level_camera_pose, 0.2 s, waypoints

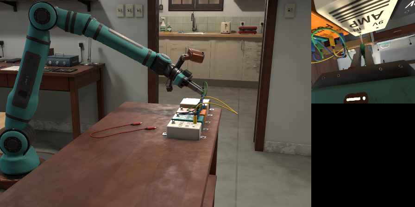R 205 333 1435, 81 50 -31, 36 0 93, 13. Camera 452, 0 26 96, 100 0 0
R551583609581550469536500593013

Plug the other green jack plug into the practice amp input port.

R551585609581550469536500593000
